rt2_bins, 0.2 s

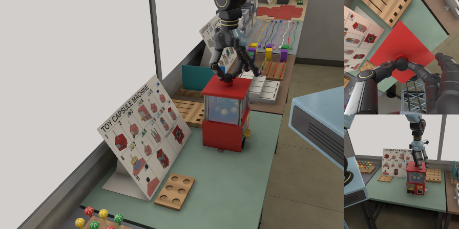R 616 162 295, 0 1 -100, -5 -100 -1, 25, tips 0 -25 175, 30 94 176, 0 23 178, -30 103 173. Camera -342 672 785, 82 -24 -52, -32 -94 -7

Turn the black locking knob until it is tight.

0 127 128 128 127 128 47 239 128 127 129 128 128 128 128 128 128 128 128 128
